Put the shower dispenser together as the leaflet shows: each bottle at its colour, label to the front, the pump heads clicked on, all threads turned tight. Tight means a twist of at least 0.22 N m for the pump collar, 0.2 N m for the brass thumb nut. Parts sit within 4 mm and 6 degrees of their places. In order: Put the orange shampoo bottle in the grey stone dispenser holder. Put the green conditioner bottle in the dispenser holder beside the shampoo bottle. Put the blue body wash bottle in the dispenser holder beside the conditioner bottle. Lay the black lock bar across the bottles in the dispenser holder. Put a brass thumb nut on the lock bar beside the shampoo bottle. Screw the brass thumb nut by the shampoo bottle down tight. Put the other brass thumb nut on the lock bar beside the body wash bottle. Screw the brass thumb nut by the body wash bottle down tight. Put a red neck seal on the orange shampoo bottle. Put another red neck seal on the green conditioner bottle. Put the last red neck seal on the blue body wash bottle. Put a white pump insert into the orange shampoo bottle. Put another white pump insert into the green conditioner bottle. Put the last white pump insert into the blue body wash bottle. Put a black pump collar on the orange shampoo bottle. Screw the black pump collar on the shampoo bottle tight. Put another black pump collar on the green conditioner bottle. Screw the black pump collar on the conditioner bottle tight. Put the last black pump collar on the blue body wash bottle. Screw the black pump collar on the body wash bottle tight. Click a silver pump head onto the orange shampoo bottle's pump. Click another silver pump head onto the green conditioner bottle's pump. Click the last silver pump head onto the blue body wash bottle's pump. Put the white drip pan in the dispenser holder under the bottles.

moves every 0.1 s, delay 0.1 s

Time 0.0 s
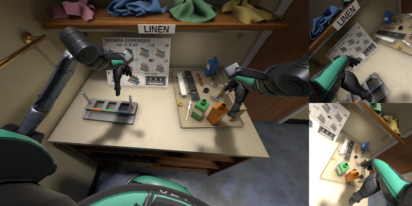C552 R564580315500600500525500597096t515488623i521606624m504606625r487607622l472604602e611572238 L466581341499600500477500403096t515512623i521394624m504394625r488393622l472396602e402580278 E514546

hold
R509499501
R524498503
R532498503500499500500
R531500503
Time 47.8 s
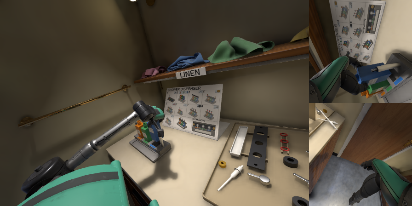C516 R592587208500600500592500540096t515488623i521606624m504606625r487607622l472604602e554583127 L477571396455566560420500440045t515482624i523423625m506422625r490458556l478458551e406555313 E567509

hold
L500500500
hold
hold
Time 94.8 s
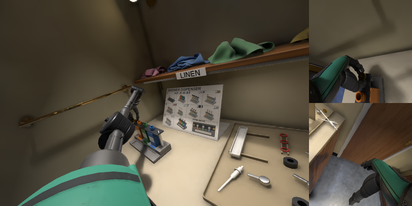C516 R592587208500600500592500540096t515488623i521606624m504606625r487607622l472604602e554583126 L443574438501600500595500469021t515472625i524436626m507435626r490460566l479461560e457541346 E567509

L500502499t501488496i499505498m499505497r500500497l500500497
Lt501485496i499507498m499507497l501500497
Lt501489497i499505499m499506498r500500497
Lt500490498r500500497l501499497
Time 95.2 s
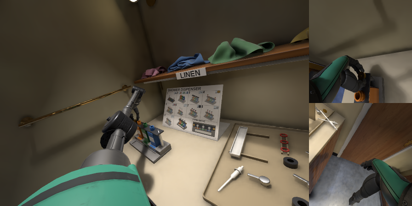C516 R592587208500600500592500540096t515488623i521606624m504606625r487607622l472604602e554583126 L443574438500600500595500468019t515470624i523437625m506435625r490460562l479461556e456541346 E567509

Lt500488497i499506498m500507498r500500497
L499500500500509500500t501486496i499508498m500508497r500500497l500500498
L499500500500521500500r500500497l500500498
L499500499500531500500t501485496i499508498m500509497l500500498
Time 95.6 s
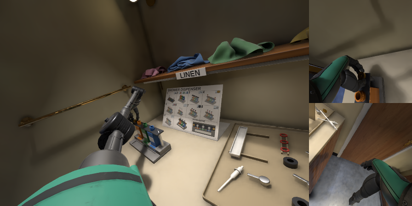C516 R592587208500600500592500540096t515488623i521606624m504606625r487607622l472604602e554583127 L443574438499600500588501452018t516470624i523438625m506436625r491460559l479460553e448542344 E567509

L500500499500538499500t500485496r500499498l500499498
L500500499500545499500e451496478
L500500499500550499500
L500500499501552499500t498486496r499499499l500499499
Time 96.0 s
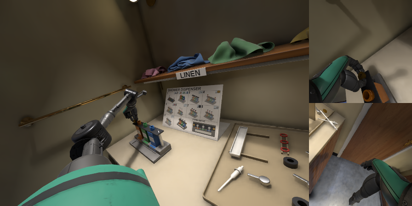C516 R592587208500600500592500540096t515488623i521606624m504606625r487607622l472604602e554583127 L443575438499600499543499410018t516470624i524438625m506436625r491459557l479459552e430541336 E567509

L500499499501552499500
L500499499501551498500
L499499500501551498500t498487496i499507498m500508497r500499499
L499498500501550499500
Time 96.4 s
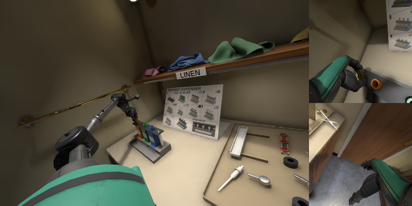C516 R592587208500600500592500540096t515488623i521606624m504606625r487607622l472604602e554583126 L443575437500600499482499402018t515470624i524438625m506436625r490458556l478459551e424542333 E567509

L499497500502541499500t499494498i500503499m500504499
L500497500502525499500t500499500i499500500m499500500r500501500
L500496500501502499500t500501500i500499500m500499500
L500497500500477500500i500498500m500498500e483502490
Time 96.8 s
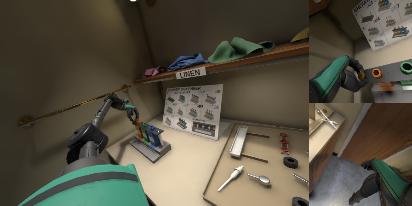C516 R592587208500600500592500540096t515488623i521606624m504606625r487607622l472604602e554583126 L443574437500600500449500414021t516472624i523437625m506435625r490459556l478459551e430542336 E567509

L500499499499459500500t500501500i500497500m500497500
L500500499499451500500t500502500i500497500m500497500
L500501499499448500500t500505500i500493500m500495500r500500503l500501501
L501501500499446500500r500501504l500502505
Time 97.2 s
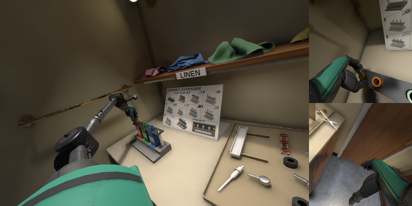C516 R592587208500600500592500540096t515488623i521606624m504606625r487607622l472604602e554583127 L443574437500600499509499400028t515474624i524432625m506431625r490459557l478459551e424541333 E567509

L501501501499446500500i500496500r500501507l500501504
L501500501499446501500l500501503
L500500501499449501500t500495500i500505500m500505500r500500505l501501505
L501501500499458500500
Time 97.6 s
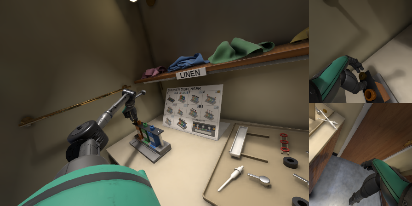C516 R592587208500600500592500540096t515488623i521606624m504606625r487607622l472604602e554583127 L443573438500600500578500438029t515475624i524431626m506431626r490460565l479461558e436541340 E567509

L500502500499466500500t500495500i500505500m500505500
L500502500499470500500t500496500i500505500m500505500
L501502499498478500500t500498500i500501500m500501500
L502504498t501493498i499502499m500502498r500500499l500499499
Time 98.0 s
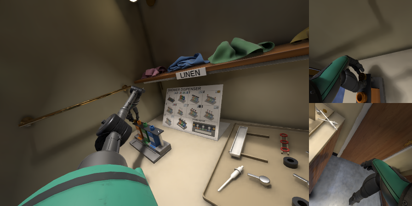C516 R592587208500600500592500540096t515488623i521606624m504606625r487607622l472604602e554583126 L443574438501600500595499469022t514472625i524435625m506435626r490460566l479461559e456542346 E567509

L501504498499499501500t502488496i499504498m500505497r500500497l500500498
Lt502485496i499507498m500508497l501500497
Lt501489497m500507498r500500497l501500497
Lt500487496r500500497
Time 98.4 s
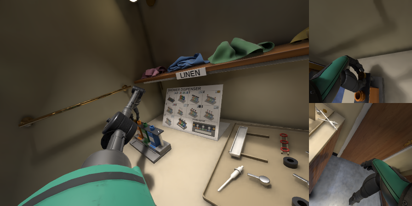C516 R592587208500600500592500540096t515488623i521606624m504606625r487607622l472604602e554583127 L443574438500600500595500468019t515470624i524436625m506436624r490460562l479461556e456542346 E567509

L500501500r500500497l500500498
Lr500500497l500500498
Lr500500497l500499498
L500501500500502500500
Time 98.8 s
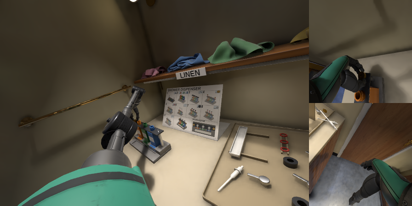C516 R592587208500600500592500540096t515488623i521606624m504606625r487607622l472604602e554583127 L443574438500600500595500468019t515470623i524436625m506436625r490460559l479461554e456542346 E567509

L499501500500513500500r500499498l500499498
L499500500500525499500
L499500499500534499500
L500500499500542499500r499499499l500499499e447492479
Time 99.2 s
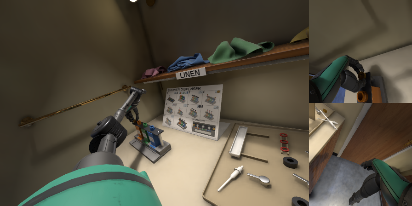C516 R592587208500600500592500540096t515488623i521606624m504606625r487607622l472604602e554583127 L443574438500600500582500443019t515470623i524436625m506436625r491459557l479460552e441541342 E567509

L500500499500548499500
L500500499500551499500
L500500499500552499500r500498499
L500499500501552499500
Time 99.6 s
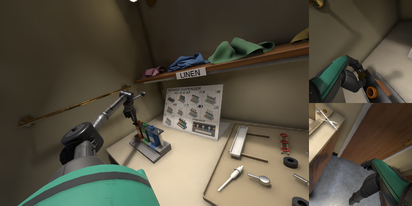C516 R592587208500600500592500540096t515488623i521606624m504606625r487607622l472604602e554583127 L443575437499600499528499404018t515469623i524436625m506436625r490458556l478459551e426540334 E567509

L500499500501551499500
L500499500502550499500t499489497i499507498m500507497
L500498501501548499500t499491498i499506499m500506498
L500497501501536499500t500496499i500502499m500502499
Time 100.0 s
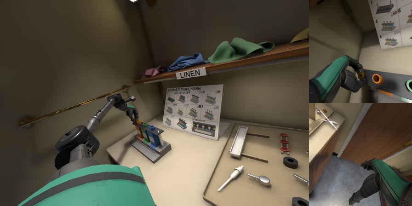C516 R592587208500600500592500540096t515488623i521606624m504606625r487607622l472604602e554583126 L443575437499600499454499411019t515470624i524436625m506436625r490457556l478459551e427541335 E567509

L501497500501518499500t501500500i500499500m500499500
L500497499501491499500t500500499i500498500m500498500
L500498499500468500500t500501499i500497500m500498500e476502485
L500500499499454500500i500497500m500497500
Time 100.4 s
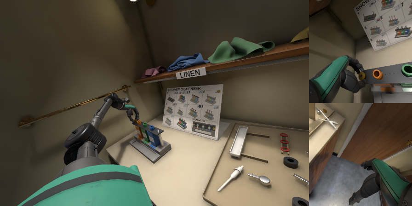C516 R592587208500600500592500540096t515488623i521606624m504606625r487607622l472604602e554583127 L442574437500600499464499407023t515472623i524434625m506434625r490457556l478459551e426542334 E567509

L501501500499450500500t500503500i500496500m500496500
L501501500499448500500i500497500
L501500500499446500500t500503501m500497500r500502502l500501502
L501500501499446500500t500503501i500499500r500501504l500501503
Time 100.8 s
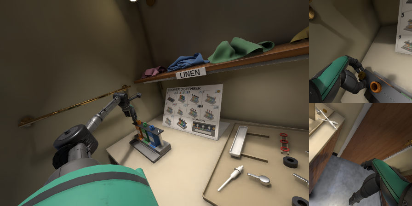C516 R592587208500600500592500540096t515488623i521606624m504606625r487607622l472604602e554583127 L443574437501600499534499406029t515475623i524430625m506430625r490458556l478459552e426539334 E567509

L500500501499446501500t500502501r500501507l501502507
L500501501499452501500t500496500i500504500m500504500r500501508l501501507
L500502500499461501500
L499502499499469500500t500496500i500504500m500504500r500501503l500500502
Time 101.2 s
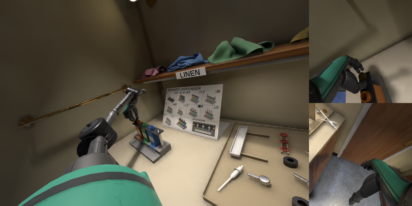C516 R592587208500600500592500540096t515488623i521606624m504606625r487607622l472604602e554583126 L442573438500600500587500451025t515473624i524433625m506433625r490459566l479461560e443542342 E567509

L500502499499472500500t500497500i500504500m500504500
L501503499499482500500t500501500i500504500m500504500
L502504499499494501500t501498499i500499500m500499500
L500503499499501501500t501493498i499502499m500502499r500500499l500500499
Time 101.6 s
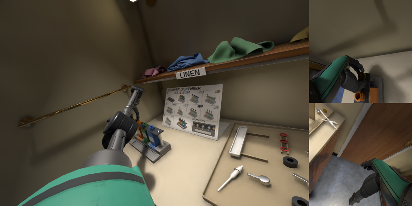C516 R592587208500600500592500540096t515488623i521606624m504606625r487607622l472604602e554583127 L443574438500600500595500469023t515473624i524436625m506435625r490460566l479461560e457542346 E567509

Lt501486497i499505499m500505498r500500497l501500497
Lt502483495i499507498m500507497
Lt502484496i499507498m500506498r500500497l501500497
Li499508498m500507498r500500497l501500497
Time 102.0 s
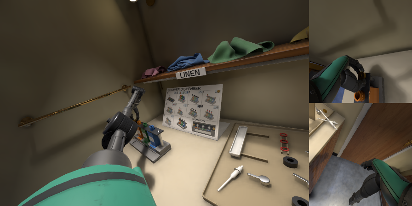C516 R592587208500600500592500540096t515488623i521606624m504606625r487607622l472604602e554583127 L443574437500600500595500468019t515470624i524436625m506436624r490460562l479461556e456542346 E567509

L499500500500505500500r500500497
L499500500500518500500r500500497l500500498
L499500500500529500500r500500497l500500498
L499500499500538499500
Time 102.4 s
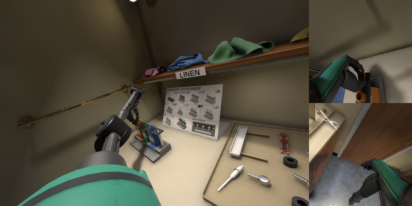C516 R592587208500600500592500540096t515488623i521606624m504606625r487607622l472604602e554583127 L443574438499600500586500449019t516470624i524436625m506437625r490460559l479461554e444542343 E567509

L500500499500544499500m500505498r500499498l500499498e448486476
L500500499501549499500
L500500500501551498500
L500499500501552499500t500485496r499499499l500499499
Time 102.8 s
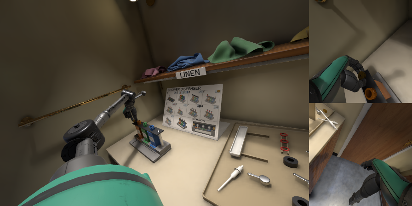C516 R592587208500600500592500540096t515488623i521606624m504606625r487607622l472604602e554583127 L442574437500600499538499407019t516470624i524436625m506436625r491459557l479460552e426537334 E567509

L501499500501552499500
L501499500501551499500
L500498500501550499500m499507497r500498499l500499500
L500497501502543499500t500491498i499505499m500504499r500499500
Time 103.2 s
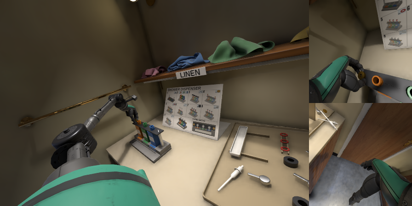C516 R592587208500600500592500540096t515488623i521606624m504606625r487607622l472604602e554583127 L442575437499600498469498405019t515469624i524436625m506436625r490458556l478459551e425540334 E567509

L501496501502529499500t500499500i500501500m500501500r500501500l500501500
L501496500501507500500t500500499i500499500m501499500l500501500
L500497499500481500500t500500499i500498500m500498500
L499499499499462500500t500500499i500497500m500497500e476498485
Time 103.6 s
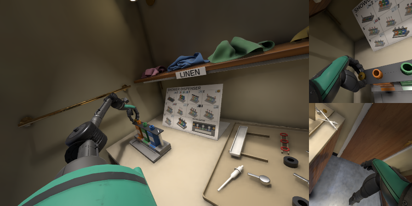C516 R592587208500600500592500540096t515488623i521606624m504606625r487607622l472604602e554583126 L442574437500600499463499407023t515473624i524434625m507435625r490459557l478459551e427540335 E567509

L500500499499452500500t500501500i500496500m500497500
L501501500499448500500t500505500i500495500m500494500r500500502l501500501
L500501500499447501500r500499504l501501503
L500500501499447501500m500497500r500501505
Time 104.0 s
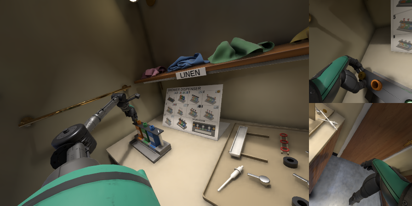C516 R592587208500600500592500540096t515488623i521606624m504606625r487607622l472604602e554583127 L443574437501600499523499403032t515476624i524430626m506429625r490459558l478460552e424538333 E567509

L500500501499446501500r500501503l500501505
L500500501499447501500t500497500i500504500m500503500r500501506l500501506
L500501500499456501500t500496501i500506500m500505500r500500505
L500502499499465501500i500506500
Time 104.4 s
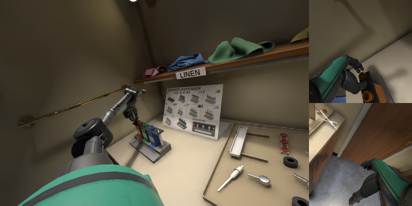C516 R592587208500600500592500540096t515488623i521606624m504606625r487607622l472604602e554583126 L442573438501600500584500445026t515474624i524434626m506432625r490460566l478461559e440541341 E567509

L499502500499470500500t500496500i500505500m500505500
L500502499499475500500t500498500m500505500
L501504498t501495499m500501500
L500503498499498501500t502490498i499503499m500502499r500499498l501499498
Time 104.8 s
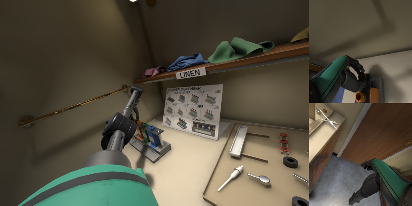C516 R592587208500600500592500540096t515488623i521606624m504606625r487607622l472604602e554583127 L443574438501600500595499469022t514473625i524437626m507435625r490460566l478461560e457542346 E567509

L499503499t502484495i499507497m499505497r500500497
Lt501486496r500500497l501500497
Lt501485496i499507498m500505498r500500497l500500497
Lr500500497
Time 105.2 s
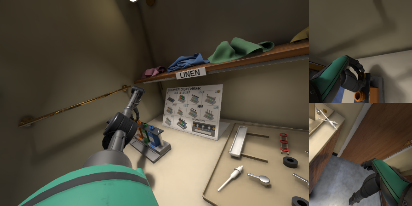C516 R592587208500600500592500540096t515488623i521606624m504606625r487607622l472604602e554583127 L443574438501600500595499468019t515470624i524437625m506436624r490460562l479460556e456543346 E567509

Lt500486496r500500497l500500498
L499501500500509500500r500500497l501499498
L499501500500522500500
L499500499500532500500r500499497l500499498
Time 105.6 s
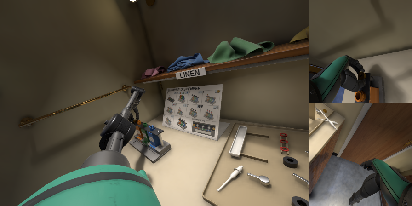C516 R592587208500600500592500540096t515488623i521606624m504606625r487607622l472604602e554583127 L443574438500600500590500456019t515471624i524438625m507436624r490460559l479460554e448543344 E567509

L499500499500539500500e445483479
L499500499500546500500
L499501499500550499500r499499499l500499498
L499500499500552499500
